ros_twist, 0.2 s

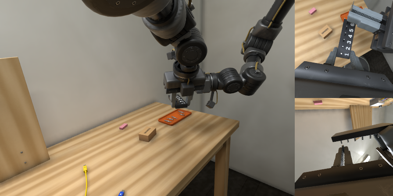R 495 -98 212, 91 41 0, -41 91 0, 6. L 449 -18 176, 25 -44 -86, -86 -51 0, 39. Base. Camera 300 503 369, 44 -85 -30, -90 -43 -9

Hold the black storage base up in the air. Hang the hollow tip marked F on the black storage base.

right_twist: {linear: {x: 0.000, y: -0.003, z: -0.009}, angular: {x: 0.00, y: 0.00, z: 0.00}}
right_gripper: {position: 0.000}
left_twist: {linear: {x: 0.000, y: 0.000, z: 0.000}, angular: {x: 0.00, y: 0.00, z: 0.00}}
left_gripper: {position: 0.030}
cmd_vel: {linear: {x: 0.000, y: 0.000}, angular: {z: 0.00}}
